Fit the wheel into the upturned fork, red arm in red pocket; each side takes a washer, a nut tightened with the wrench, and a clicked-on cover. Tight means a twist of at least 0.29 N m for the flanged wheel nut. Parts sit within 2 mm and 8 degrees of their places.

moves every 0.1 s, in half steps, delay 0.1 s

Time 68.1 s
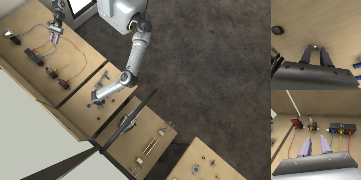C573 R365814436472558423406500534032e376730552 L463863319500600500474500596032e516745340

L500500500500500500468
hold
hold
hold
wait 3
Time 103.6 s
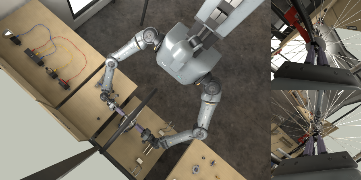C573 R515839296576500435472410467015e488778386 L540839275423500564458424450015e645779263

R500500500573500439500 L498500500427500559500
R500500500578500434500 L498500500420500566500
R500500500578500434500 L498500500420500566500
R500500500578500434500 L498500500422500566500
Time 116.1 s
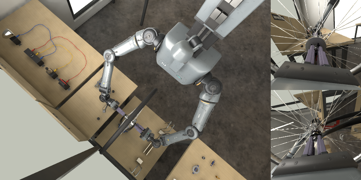C573 R515839296577500436505600506015e486779397 L539839275424500564557546568015e633777262

R500500498529502477500 L500500502471500523500
L500500500493500505500
R500500498500500500500
hold
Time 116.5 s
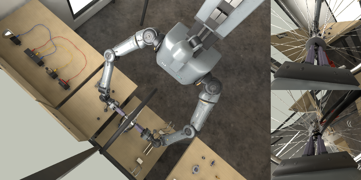C573 R515839296576500435527591532015e486780397 L539839275423500564543575551015e630778264

hold
R500500498498500500508 L498500500500500500508
hold
hold
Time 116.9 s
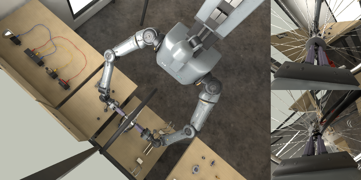C573 R515839296577500436527591532015e486780397 L539839275423500564543575551015e630778264

hold
L500500500
hold
R500500502482500515500 L502500500520500484500
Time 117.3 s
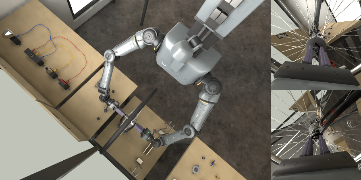C573 R515839295577500436527591532023e486780397 L539839275423500564543575551023e630778264

R500500502451500543500 L500500500552500459500
R500500500429502561500 L500500500571500439500
R500500500422500564500 L500500500578502434500
R500500500420500564500 L500500498580500434500
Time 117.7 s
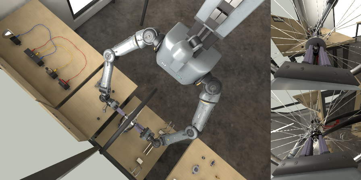C573 R515839295576500435494600494023e485779397 L539839275424500565561532572023e633777262

R500500500422500566500 L500500500578500434500
R500500500422500566500 L500500500578500434500
R500500500420500566500 L500500500578500434500
R502500500420500566500 L500500500578500434500
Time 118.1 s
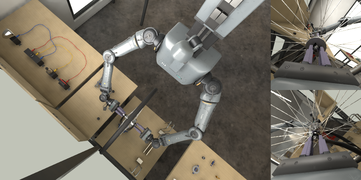C573 R515839295576500435450564441023e484777395 L539839275424500565558455568023e638776261

R500500500422500564500 L500500500578500434500
R500500500422500564500 L500500500578500434500
R500500500422500566500 L500500500578500434500
R500500500422500566500 L500500500578500434500
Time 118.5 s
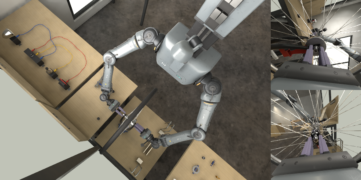C573 R515839295576500435436491424023e485777392 L539839275424500565520405524023e642777261

R500500500422500564500 L500500500578500434500
R500500500420500564500 L502500500578500434500
R502500500420500566500 L502500500578500434500
R500500500440500551500 L500500500560500449500
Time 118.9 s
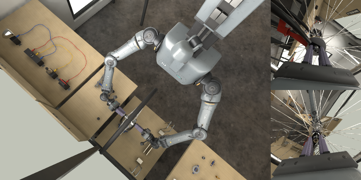C573 R515839295576500435458423451023e487777388 L539839275424500565471411466023e644778262

R500500500471500523500 L498500500529500477500
L498502500507500495500
R500500500500500500500
hold
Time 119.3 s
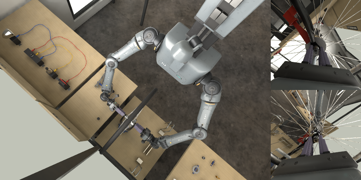C573 R515840296576500435473409468023e488778386 L539839275424500565457426449023e644779263

R500500500502500500490 L500498500500500500490
R500500500
R500500500500500500500
hold
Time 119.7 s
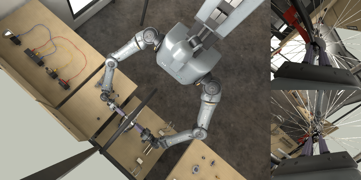C573 R515839295576500435473409468023e488778386 L539839275424500565457426449017e644779263

L500500498
hold
R500500500518500485500 L500500498480500516500
R500500500550500459500 L500500498448500541500
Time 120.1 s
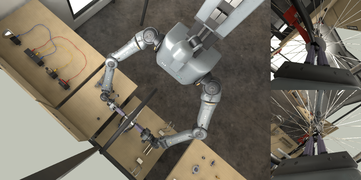C573 R515839295576500435472410466015e488778386 L539839276424500565458424450015e644779263

R500500500573500439500 L500500498429500561500
R500500500578500434500 L500500498422500566500
R500500500578500434500 L500500498420498566500
R500500500578500434500 L500500498420498566500
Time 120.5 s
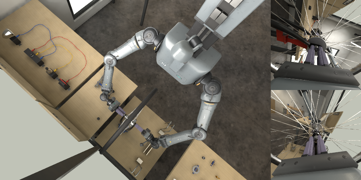C573 R515839295576500435441459430015e486777389 L539839276424500565499400499015e643778262

R500500500580500434500 L500500498422500566500
R500500500580500434500 L500500498422500564500
R500500500578500434500 L500500500422500564500
R500500500578500434500 L500500500420500566500
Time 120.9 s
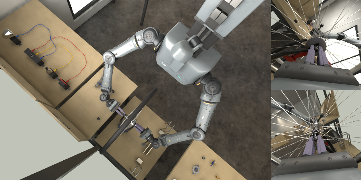C573 R515839295576500435440536429015e485777393 L539840276424500565545428553015e641777261

R500500500578500434500 L500498500422500566500
R500500500578500434500 L500498500422500566500e472504505
R500500500578500436500 L500498500422500566500
R500500500578500436500 L500500500422500566500
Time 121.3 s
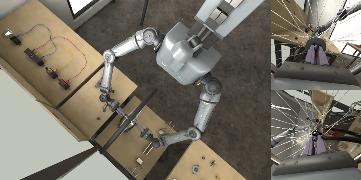C573 R515839295576500436474591469015e485778396 L539839275424500564564499576015e636776261

R500500500580500434500 L500500500420500566500
R500500500580500434500 L500500500420500566500
R500500500560500449500 L500500500440500551500
R500500500529500477500 L500500500471500523500
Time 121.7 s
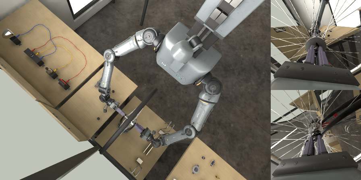C573 R515839295577500436522594526015e486779397 L539839275423500564547569556015e631778263

hold
hold
R500500500498500500508 L500500500502500500508
hold
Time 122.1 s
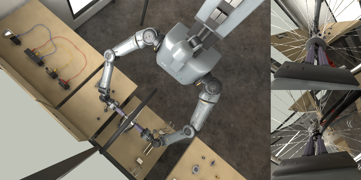C573 R515839295577500436527591533015e486780397 L539839275423500564543575551015e630778264

hold
hold
hold
hold
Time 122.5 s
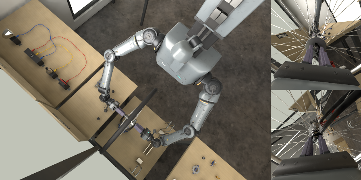C573 R515839295577500436527591532023e486780397 L539839275423500564543575551023e630779264

R500500500495500505500 L500500500505500495500
R500500500466500528500 L500500500534500472500
R500500500438500553500 L500498500562500449500
R500500500424500564500 L500500500576500436500
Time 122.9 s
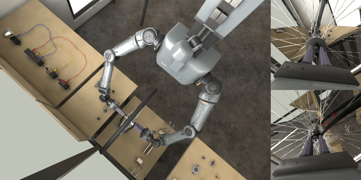C573 R515839295577500436513598516023e486779397 L539839275423500564553558563023e631778263

R500500498420500564500 L500500500580500434500
R500500500420500564500 L500500500580500434500
R502500500422500566500 L502500500578500434500
R500500500422502566500 L500500500578500434500
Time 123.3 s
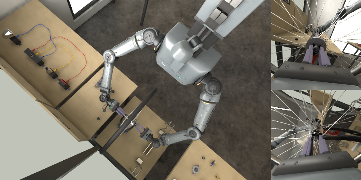C573 R515840295577500436465584458023e485778396 L539839275423500564563483575023e636777261

R500500500420500564500 L500502500578500434500
R500500500422500564500 L500500500578500436500
R500500500422500566500 L500500498578500434500
R500500500422500566500 L500500500578500434500
